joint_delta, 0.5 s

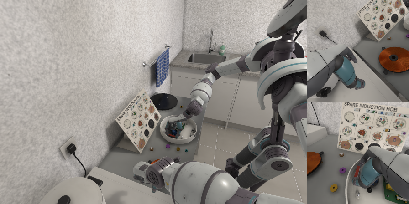R joints 63 40 -94 119 8 -60 109, 523 45 832, 2 42 -91, 100 -4 0, 27, tips 22 26 153, 22 91 154, 9 56 79. L joints 28 94 -44 115 72 -27 14, 522 501 955, 1 0 -100, -95 31 -1, 50, tips 21 -10 153, 21 -106 155, 8 -54 93. Torso joints 549. Base. Camera 301 879 1702, 33 -76 -56, -93 -37 -4

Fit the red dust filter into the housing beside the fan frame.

R502501502505504496498485t501516497i502485497m500500500 L500500500500500500500499t500500500i500500500m500500499 B500500500
